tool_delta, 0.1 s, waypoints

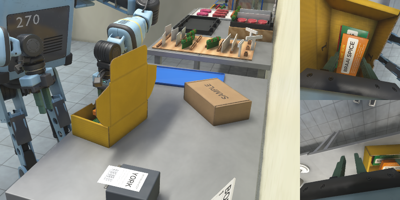R -330 528 1010, 18 98 -11, 36 4 93, 26. L -134 578 1130, 1 100 2, -86 -1 52, 60. Base. Camera 659, 1 44 90, 100 -2 0

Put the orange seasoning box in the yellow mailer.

R501501500500499501500 L501497531500500500498 B500500500
